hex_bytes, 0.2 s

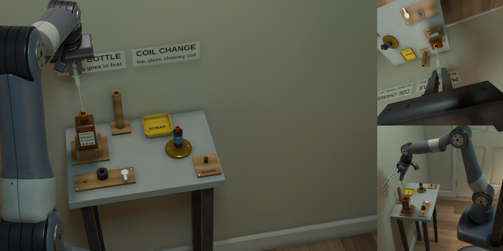R -319 941 1276, -6 94 34, -98 0 -18, 11. Base. Camera 1245, -1 67 74, 100 2 0

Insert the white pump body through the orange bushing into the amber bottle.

8497FD8B7800800800FFF800800800
